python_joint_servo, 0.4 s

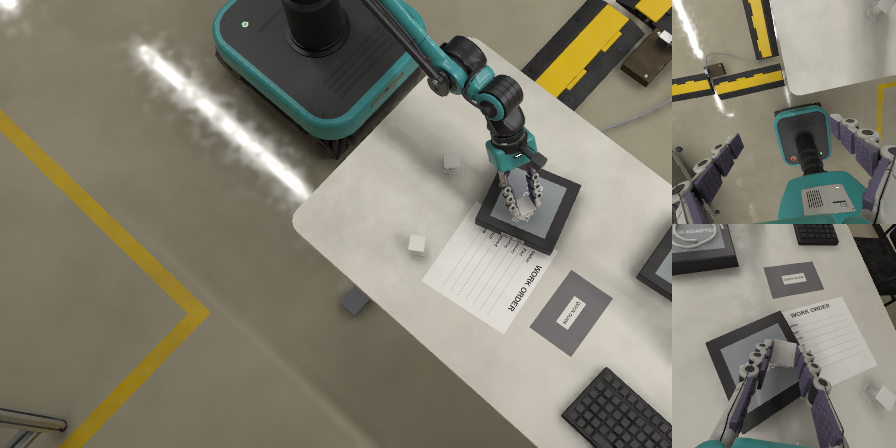R joints -2 69 121 -16 59 28, 876 -214 106, 52 -22 -83, -37 -93 1, 33. L joints -12 21 125 0 90 12, 517 72 247, 0 0 -100, 0 -100 0, 116. Torso joints 156. Camera 1088 -754 1779, -26 15 -95, 73 68 -10
right.servo_j([-0.028, 1.205, 2.112, -0.272, 1.030, 0.484])
right.gripper.move(0.033)
left.servo_j([-0.217, 0.368, 2.184, -0.002, 1.568, 0.216])
left.gripper.move(0.116)
torso.move(0.156)

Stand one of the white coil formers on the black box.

right.servo_j([-0.039, 1.317, 1.994, -0.271, 1.008, 0.475])
right.gripper.move(0.022)
